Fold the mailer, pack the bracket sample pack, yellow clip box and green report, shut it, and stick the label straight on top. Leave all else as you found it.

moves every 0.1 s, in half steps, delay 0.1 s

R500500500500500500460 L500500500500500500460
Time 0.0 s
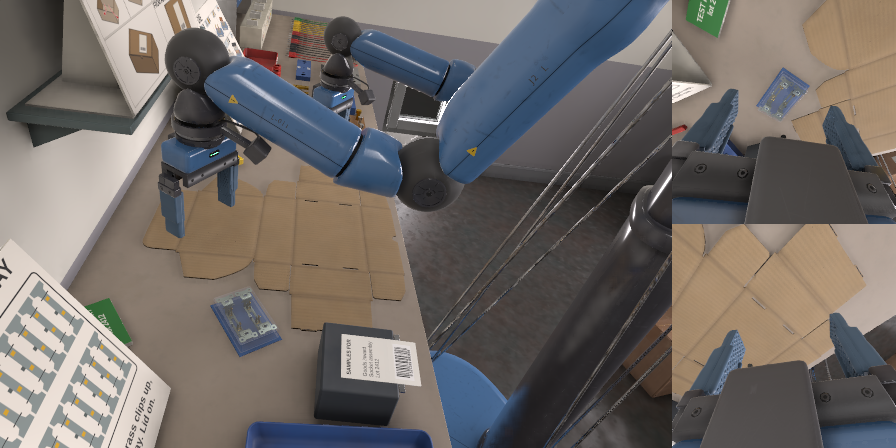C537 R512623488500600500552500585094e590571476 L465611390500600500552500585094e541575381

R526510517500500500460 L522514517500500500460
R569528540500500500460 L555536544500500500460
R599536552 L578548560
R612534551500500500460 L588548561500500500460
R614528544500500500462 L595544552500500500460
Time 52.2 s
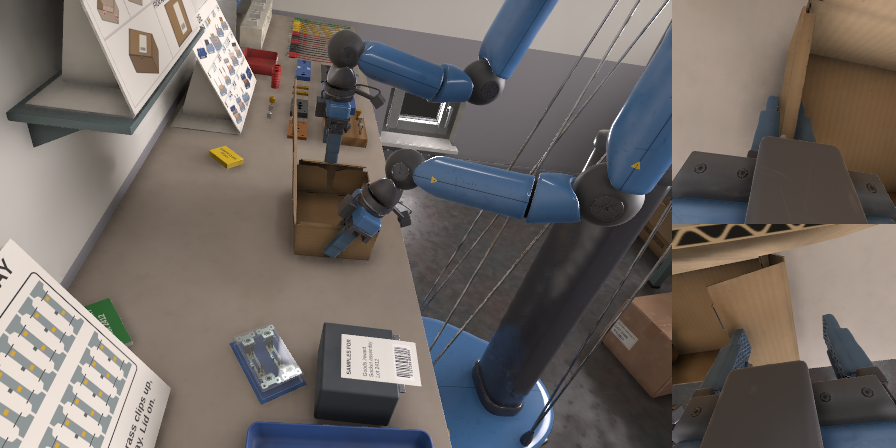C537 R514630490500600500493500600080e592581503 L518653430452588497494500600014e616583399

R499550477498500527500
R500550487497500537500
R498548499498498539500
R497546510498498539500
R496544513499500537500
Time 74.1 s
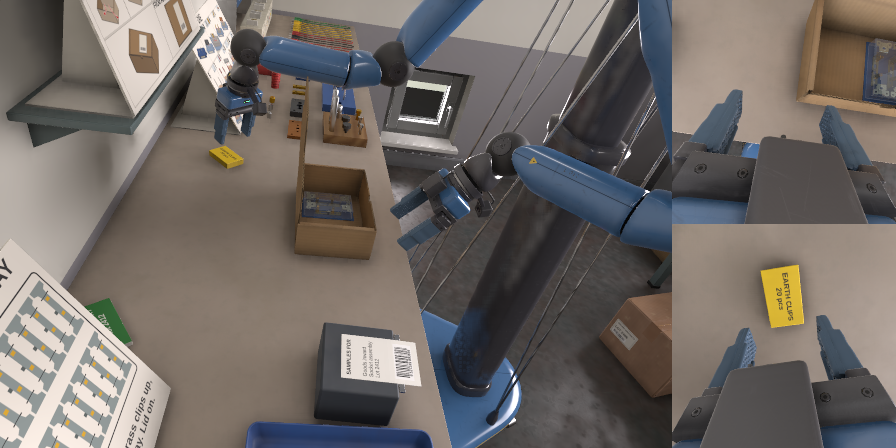C537 R455638508485598514567500574068e543581512 L548630423436577497495500600086e634570363

R502498501 L503500499
hold
L500500500
hold
hold
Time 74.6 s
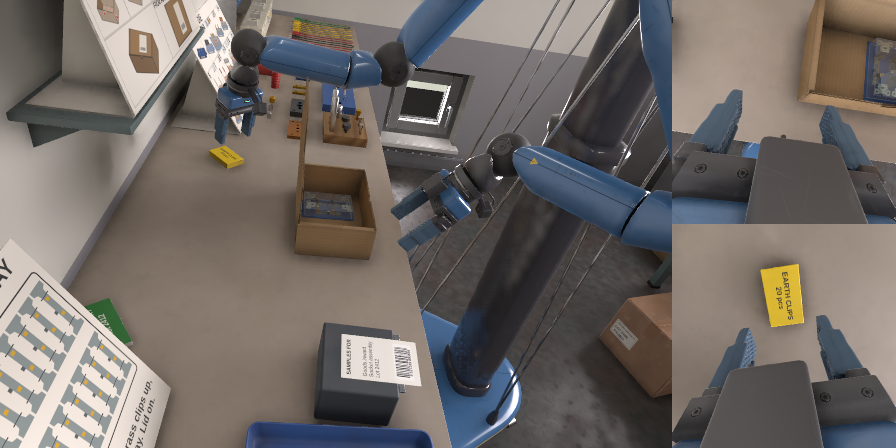C537 R455638507485598514567500574068e543581512 L548630423436577497495500600086e634570363

R485520514500502500500
R473542527500504500500
R473552527500506500500
R481556519500506500500
R491552510 L500500500
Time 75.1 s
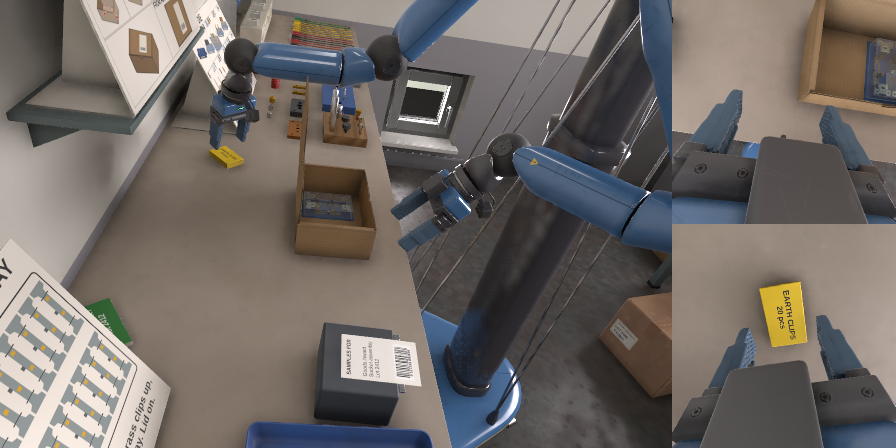C537 R451646512485598514569500572068e538578513 L548630423436577497495500600086e634570363

R497542501
R500526500
R500510500
R500504500
hold
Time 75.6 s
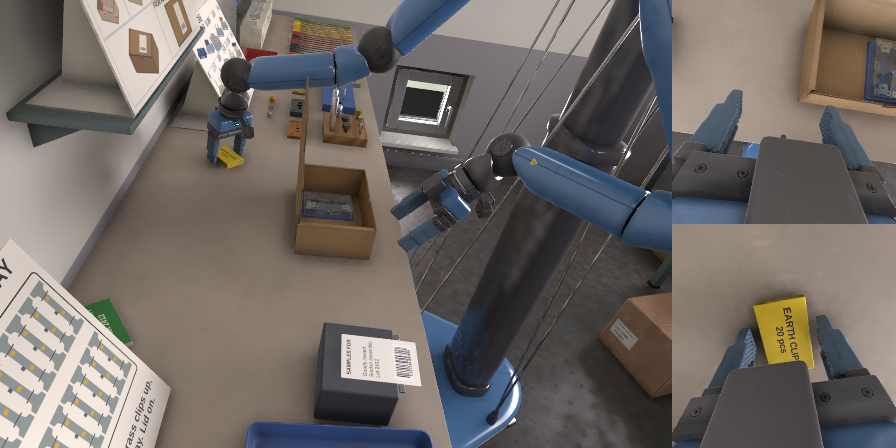C537 R450655513486598515570500571068e534575513 L548630423436577497495500600086e634570363

R500500500
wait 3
R500498500500500500460
R500500500500500500460
R500500500500500500460
hold
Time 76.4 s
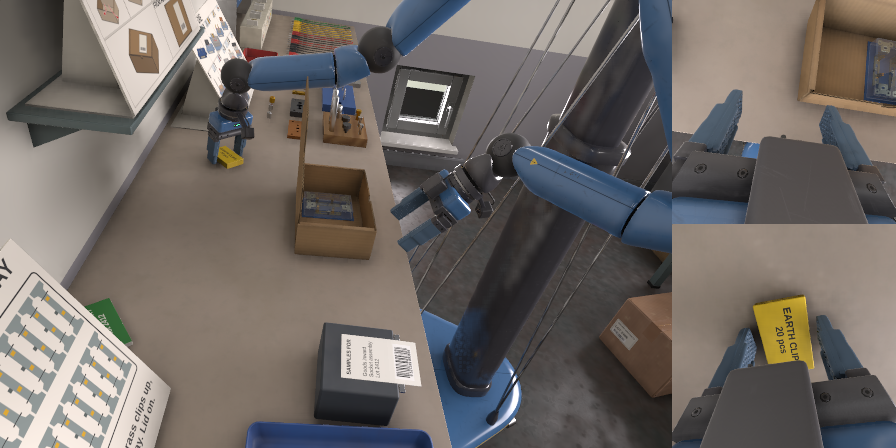C537 R450656513485598515570500571068e534575513 L548630423436577497495500600086e634570363

R500498500500500500460
R500500500500500500490
R500494500500500500490
R502484501500500500490
R502466501
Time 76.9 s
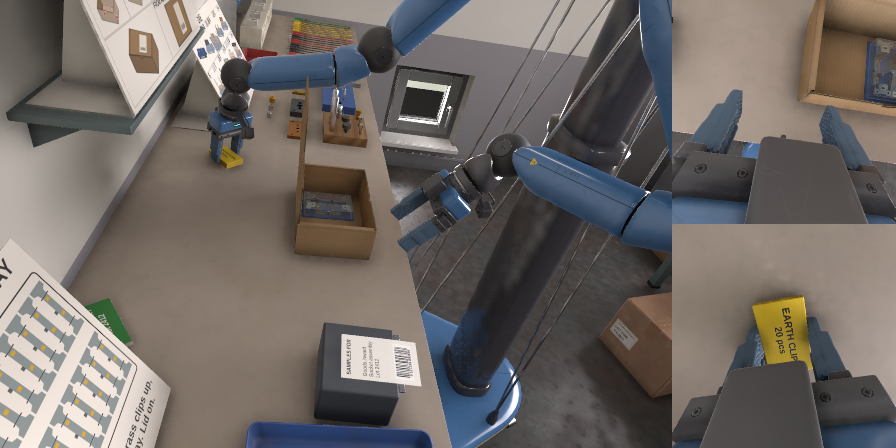C537 R450655513485598515570500571048e534575513 L548630423436577497495500600086e634570363

R500442500
R500430500
R502434501
R500452500
R498480499 L500500500
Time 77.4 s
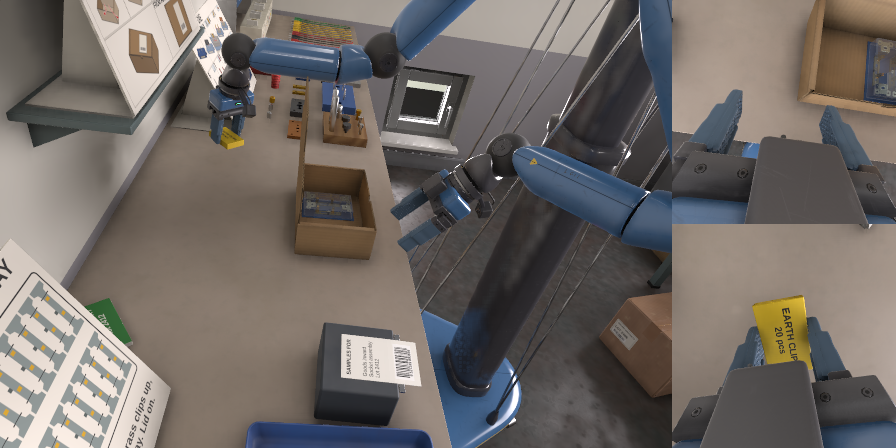C537 R450640513485598515570500571048e538578513 L548630423436577497495500600086e634570363

R498496499
hold
hold
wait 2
R499500502
hold
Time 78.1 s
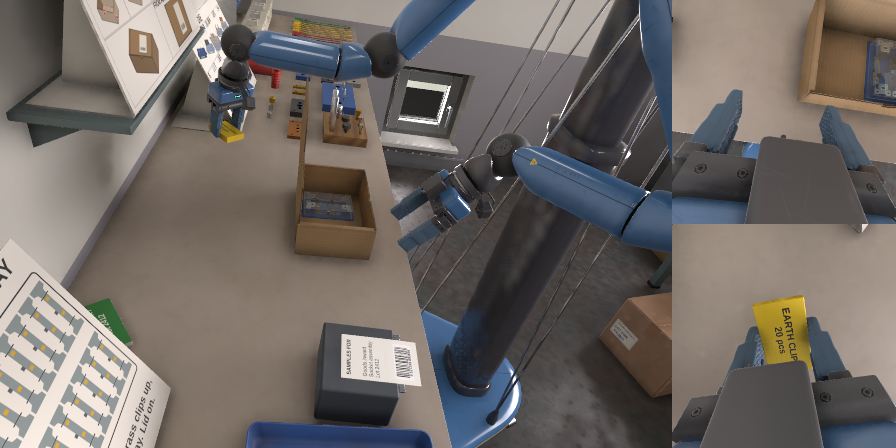C537 R450638513485598515570500571048e538577513 L548630423436577497495500600086e634570363

hold
hold
R512448502500496500500
R531404501500490500500
R568422504500484500500
R605462507500480500500
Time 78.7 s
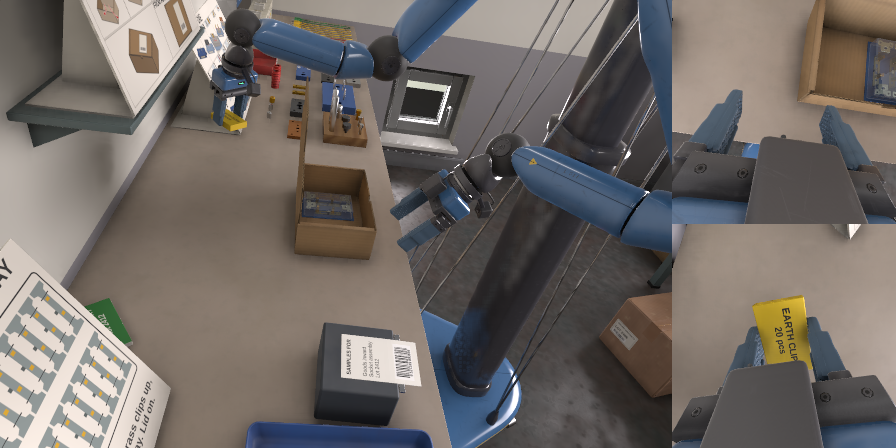C537 R452627513484598514568500574048e541579514 L548630423436577497495500600086e634570363

R623486509501478498500
R627496510501476498500
R627502510501476498500
R627502508501478498500
R626502506501478498500
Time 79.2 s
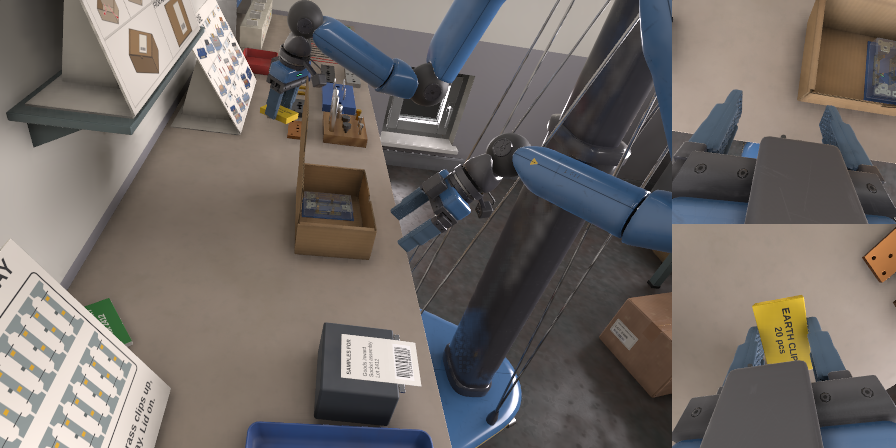C537 R484622516481598510550500587048e570592517 L548630423436577497495500600086e634570363

R624502499501476498500
R613500472501476498500
R598500440501476498500
R560502408501476498500
R525502384499476497500
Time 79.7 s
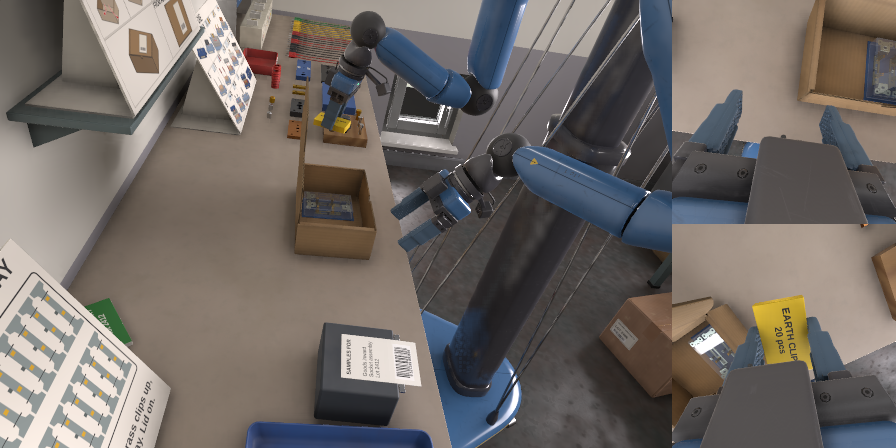C537 R516622510479598507530499596048e600594521 L548630423436577497495500600086e634570363

R506502374499476497500
R498502372498476499500
R496500371496476499500
R498500372496476499500
R498502372498476499500
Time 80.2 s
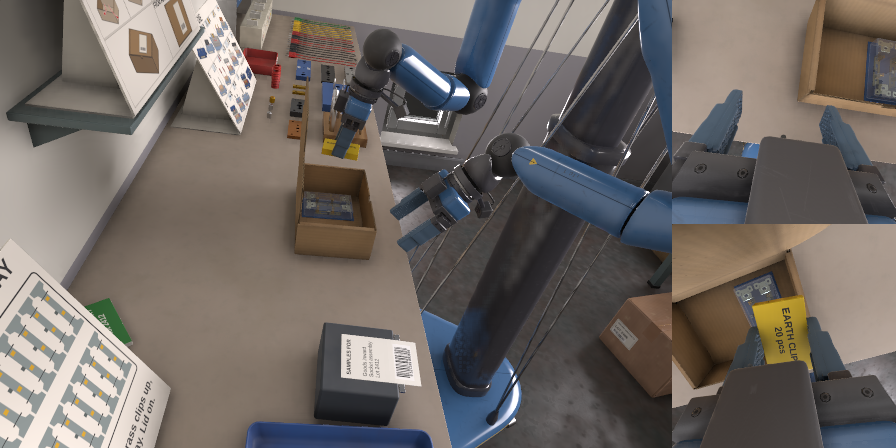C537 R518622476479598502507499600048e590594519 L548630423436577497495500600086e634570363

R497510375498478499500
R497540401498488499500
R499564429
R499546462
R501516490
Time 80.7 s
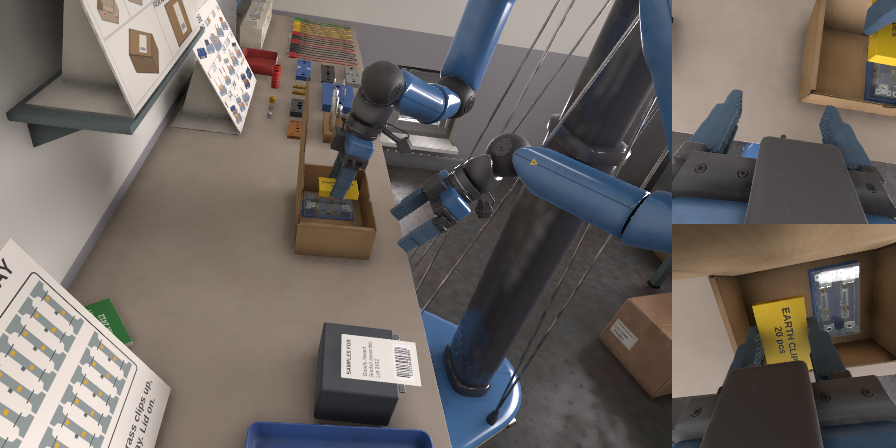C537 R518630447479598499493499600048e580593507 L548630422436577497495500600086e634570363

hold
hold
R499538497
R495576496
R496588499500502500500
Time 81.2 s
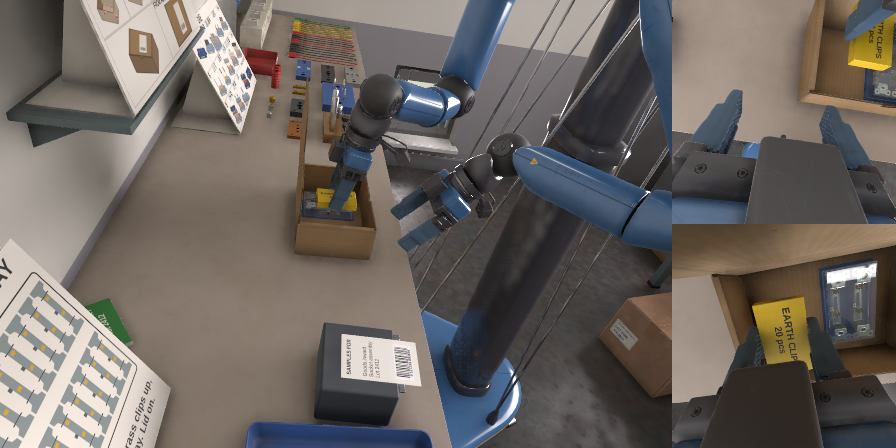C537 R518635446479598498493500600048e580593507 L548630423436577497495500600086e634570363

R500582500
R502560501
R502532501
R502514501
R502508501
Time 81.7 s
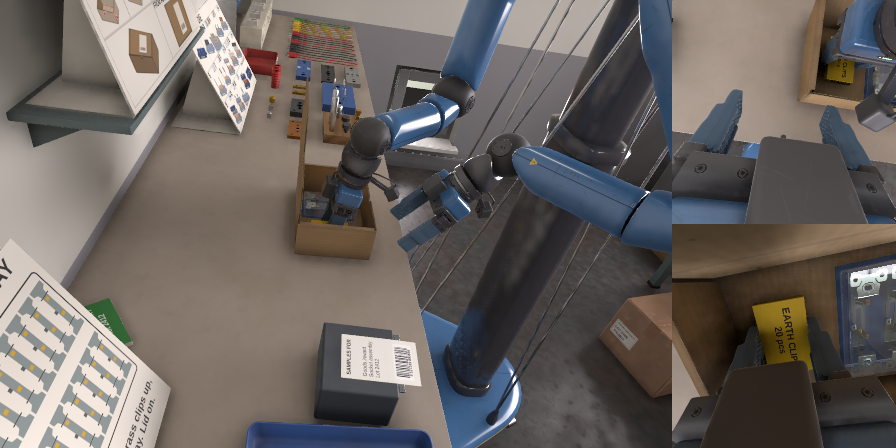C537 R517654446479598499494500600048e581593508 L548630423436577497495500600086e634570363

hold
hold
hold
R500500500500500500522 L500500500500500500490
hold
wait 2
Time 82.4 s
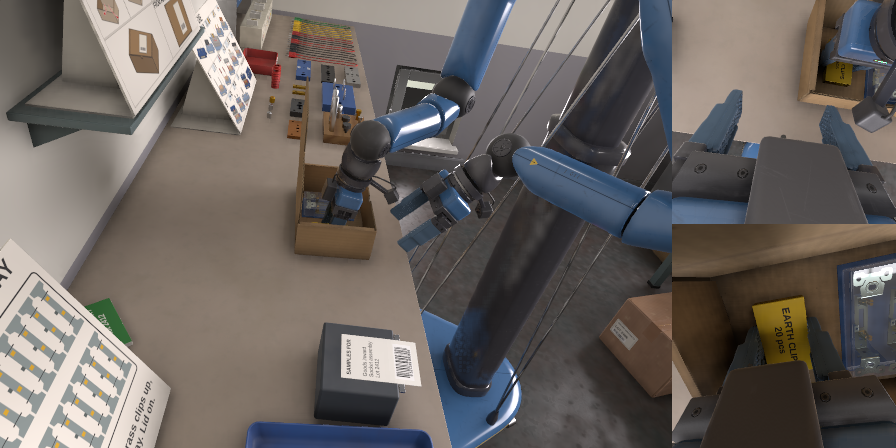C537 R518655446479598499494500600048e581593508 L548630423436577497495500600086e635570363

hold
hold
hold
hold
R499488502 L498500493
R499468502 L494502477
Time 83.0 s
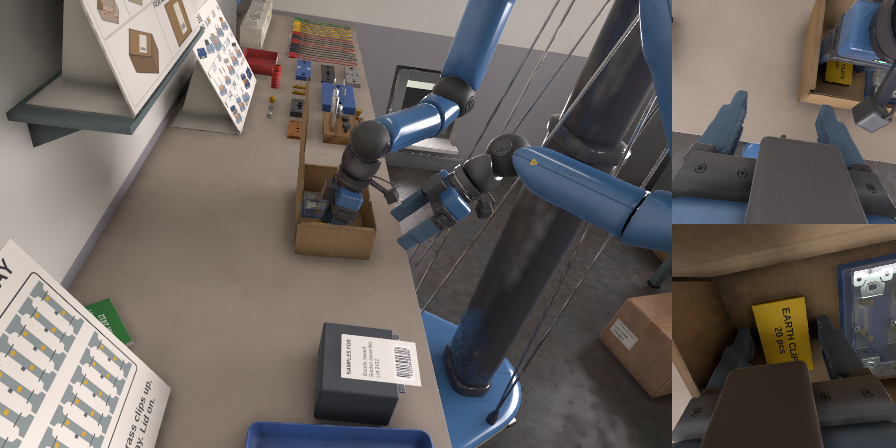C537 R518655446479598499494500600070e581593508 L548630423436577497495500600076e635570363

R500454500 L493502469
R502450501 L493502469
R502452501 L488504471
R502454501 L482504471
R501454503 L477504472
